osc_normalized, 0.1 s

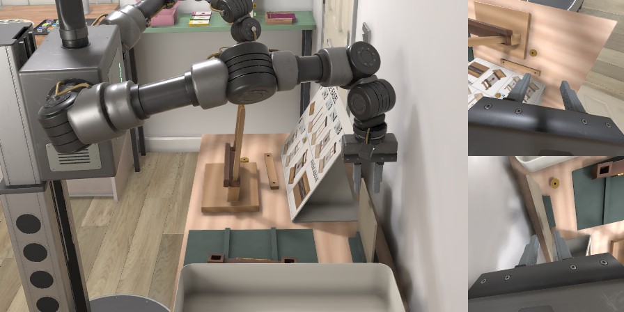R 695 -282 179, 3 -1 -100, -99 13 -4, 31. L 480 295 165, -2 -34 -94, 6 94 -34, 60. Base. Camera 349 -1348 840, 4 88 -47, 100 -7 -3

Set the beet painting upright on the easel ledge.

[0.005, 0.016, -0.049, -0.002, 0.002, 0.006, 0.44, 0.000, 0.000, 0.000, 0.000, 0.000, 0.000, -0.08, 0.000, 0.000, 0.000]
